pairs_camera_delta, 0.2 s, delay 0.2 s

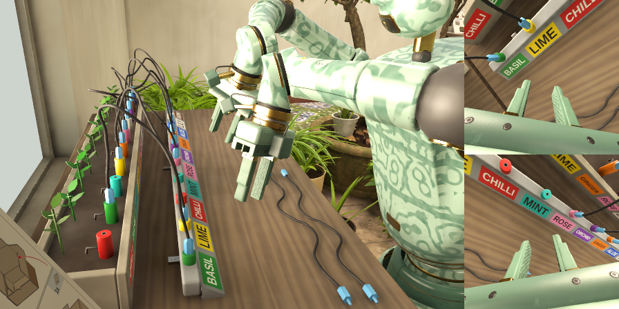R -21 -50 898, -34 80 50, -74 -55 38, 36. L 31 66 704, -26 95 19, 63 1 78, 36. Base. Camera 437, 1 -93 -37

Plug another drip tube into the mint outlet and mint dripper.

R: position x=+29 y=+9 z=+22 rotation rx=+11.0 ry=-6.7 rz=-12.3 | L: position x=+35 y=+18 z=-24 rotation rx=-8.9 ry=+11.7 rz=-6.4 | base forward=+0 left=+0 turn_left=+0.0
